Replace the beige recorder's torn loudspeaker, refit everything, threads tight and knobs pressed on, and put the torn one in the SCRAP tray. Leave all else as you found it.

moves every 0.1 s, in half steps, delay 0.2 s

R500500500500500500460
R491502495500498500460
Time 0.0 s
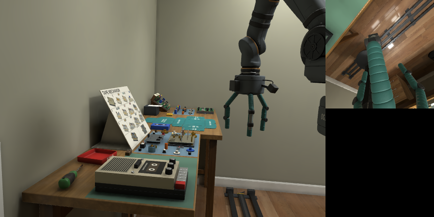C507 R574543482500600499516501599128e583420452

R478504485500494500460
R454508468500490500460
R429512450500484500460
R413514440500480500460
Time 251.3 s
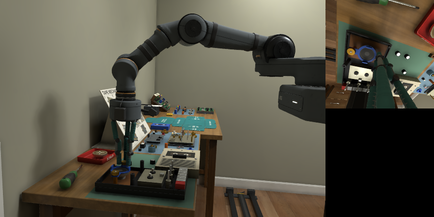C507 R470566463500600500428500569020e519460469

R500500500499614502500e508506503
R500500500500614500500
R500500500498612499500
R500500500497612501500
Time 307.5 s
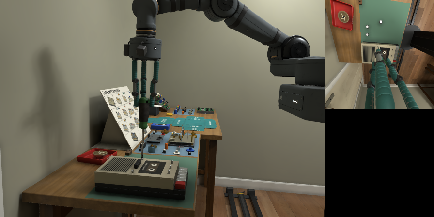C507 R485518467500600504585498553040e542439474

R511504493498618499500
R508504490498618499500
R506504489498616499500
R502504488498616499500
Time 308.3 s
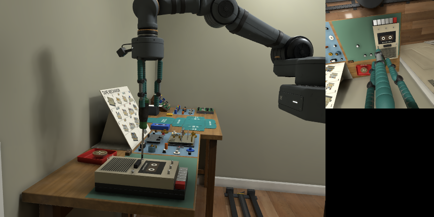C507 R487518464503600499535498407040e543444474

hold
hold
R499496497500500500500
R500488500500492500500
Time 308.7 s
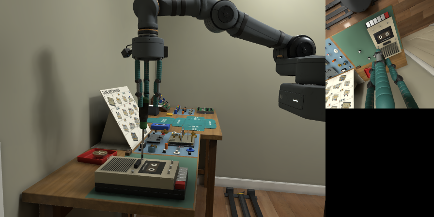C507 R487518463503600498516498401040e543448474

R500488504500450500500
R503494510500406500500
R500498511502388501500
R497498514502384501500
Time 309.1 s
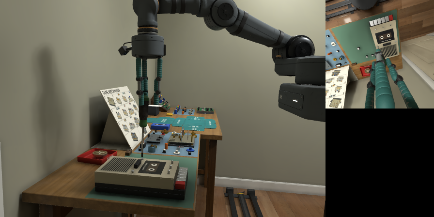C507 R488516464503600499541498409040e543446474

R495498513502384501500e499484502
R493500508500384500500e499492504
R491500507500384500500
R489500507502384501500
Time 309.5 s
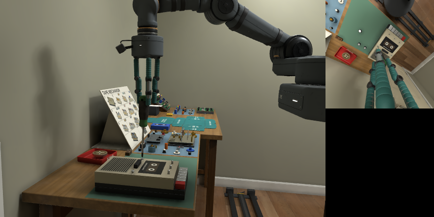C507 R487516466503600502597498474040e543441474

R489500502502384501500
R487498500502384501500
R488498498500384500500e494492500
R489500496500384500500
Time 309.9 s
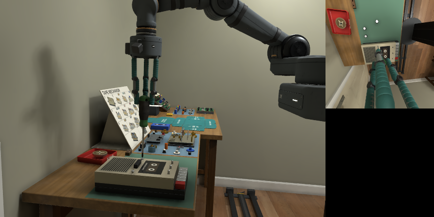C507 R484516467500600503581498559040e542438474

R491500495502384501500
R493500491502382501500
R494498487501382498500e499494497
R496498488501384498500e494496498
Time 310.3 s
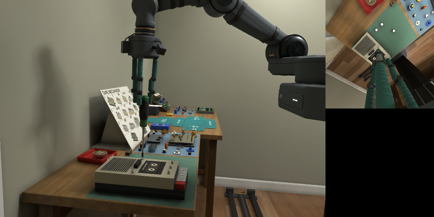C507 R482516467497600502506498600040e542435474

R498500489500384500500e500492500
R502500490502384501500e499490497
R506500489502384501500e499492497
R507498488502384501500e503490497
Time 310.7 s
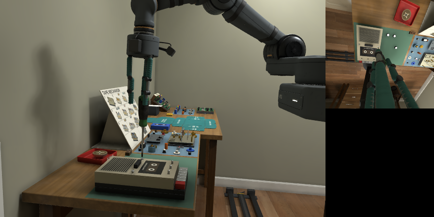C507 R481516464497600499426498567040e541433473

R510500491501384498500
R511500493501390498500
R505498498500432500500
R503500499502476501500
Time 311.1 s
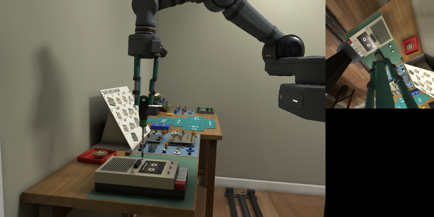C507 R483516462498600497401498486040e541431473

hold
hold
R499508502
R499514502500508500500
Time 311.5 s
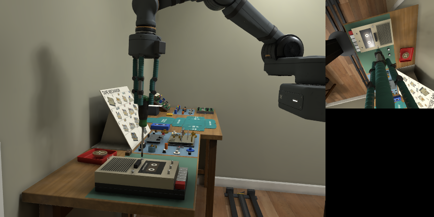C507 R484516461499600497406498466040e541430473

R497512503498550499500
R491504507498594499500e500514504
R490504509500612500500e499518502
R492504510500616500500
